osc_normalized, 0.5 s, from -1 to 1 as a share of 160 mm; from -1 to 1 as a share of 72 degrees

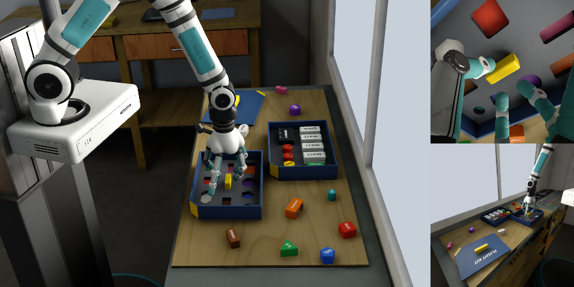R 434 196 876, 0 0 -100, 96 30 0, 39, tips 0 -27 147, 113 -37 129, 17 22 146, -17 22 146, -113 -36 129. Base. Camera 927 -915 1708, -37 78 -52, 92 38 -8

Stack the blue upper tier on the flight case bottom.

[-0.003, 0.007, -0.136, 0.000, 0.000, 0.000, 0.71, 0.000, 0.042, 0.004, 0.000, 0.000, 0.000, -0.020, -0.030, 0.001, 0.021, -0.020, 0.000, 0.000, 0.000, 0.000, 0.000, 0.000, 0.000]
